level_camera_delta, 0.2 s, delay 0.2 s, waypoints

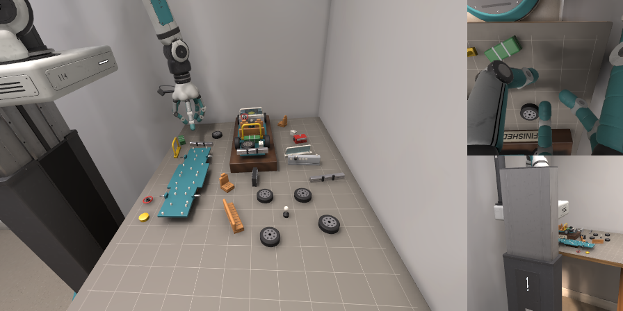R -207 337 815, 0 100 0, 86 0 50, 38, tips 0 -27 146, 113 -37 129, 16 22 146, -16 22 146, -113 -37 129. Base. Camera 406, -6 55 84, 99 11 0

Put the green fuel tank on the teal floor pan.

R488496484500412500501t500500500i500500499m500501500r500501500l501500500 B500500500
